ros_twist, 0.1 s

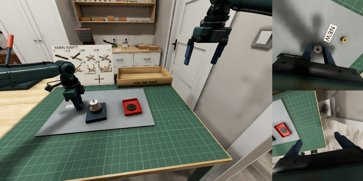R 501 -316 259, 1 0 -100, 0 -100 0, 110. L 551 253 24, 0 0 -100, 99 13 0, 38. Base. Camera 118 -9 382, 83 -8 -54, -10 -99 0

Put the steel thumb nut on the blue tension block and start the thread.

right_twist: {linear: {x: 0.000, y: 0.000, z: 0.000}, angular: {x: 0.00, y: 0.00, z: 0.00}}
right_gripper: {position: 0.110}
left_twist: {linear: {x: 0.004, y: 0.000, z: -0.003}, angular: {x: 0.00, y: 0.00, z: 0.00}}
left_gripper: {position: 0.038}
cmd_vel: {linear: {x: 0.000, y: 0.000}, angular: {z: 0.00}}
